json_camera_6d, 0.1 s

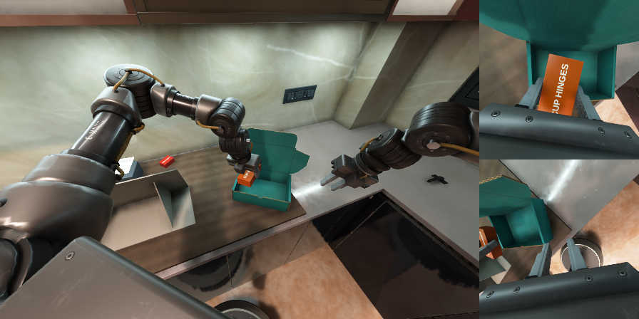R 303 85 539, -28 53 80, 91 42 4, 30. L 39 52 635, 26 51 82, 88 23 -42, 55. Base. Head 22 42. Camera 615, 0 -74 -67
{"right": {"position": [0.303, 0.085, 0.539], "rotation": [0.314, -0.737, 0.598, 0.906, 0.421, 0.044], "gripper": 0.030}, "left": {"position": [0.039, 0.052, 0.635], "rotation": [0.405, -0.828, 0.388, 0.877, 0.232, -0.420], "gripper": 0.055}, "base": [0.000, 0.000, 0.000], "head": [0.384, 0.732]}

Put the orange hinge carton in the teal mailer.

{"right": {"position": [0.302, 0.085, 0.539], "rotation": [0.314, -0.738, 0.598, 0.906, 0.421, 0.045], "gripper": 0.030}, "left": {"position": [0.085, 0.050, 0.637], "rotation": [0.293, -0.850, 0.438, 0.953, 0.224, -0.203], "gripper": 0.052}, "base": [0.000, 0.000, -0.001], "head": [0.383, 0.732]}
